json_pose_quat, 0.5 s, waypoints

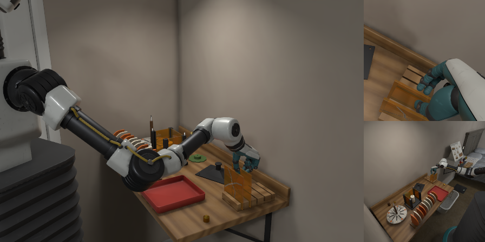R 517 -552 130, 9 15 -98, 85 -53 0, 16, tips 15 32 124, 23 62 126, 6 62 125, -10 40 66, -22 39 60. Base. Camera -528 -952 666, 81 50 -30, 53 -85 -1
{"arm": {"position": [0.517, -0.552, 0.130], "rotation": [0.042, -0.871, -0.483, -0.077], "gripper": 0.016, "thumb": [0.015, 0.032, 0.124], "index": [0.023, 0.062, 0.126], "middle": [0.006, 0.062, 0.125], "ring": [-0.010, 0.040, 0.066], "little": [-0.022, 0.039, 0.060]}, "base": [0.000, 0.000, 0.000]}

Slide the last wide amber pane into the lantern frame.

{"arm": {"rotation": [0.039, -0.869, -0.487, -0.077], "gripper": 0.000, "thumb": [0.018, 0.051, 0.120], "index": [0.021, 0.050, 0.121], "middle": [0.005, 0.050, 0.119], "little": [-0.021, 0.039, 0.060]}, "base": [0.000, 0.001, 0.000]}
